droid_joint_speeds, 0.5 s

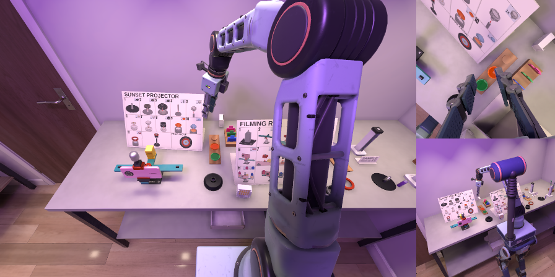R joints 2 28 17 85 -1 58 -46, 591 134 264, 14 15 -98, 86 -52 4, 37. Torso joints 407. Base. Head 0 46. Camera 0 135 695, 70 0 -72, 0 -100 0

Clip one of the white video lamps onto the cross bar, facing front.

[-0.18, 0.57, -0.43, -0.63, 0.00, -0.13, 1.12, 0.74, 0.000, 0.000, 0.000, 0.000, 0.00, 0.00]
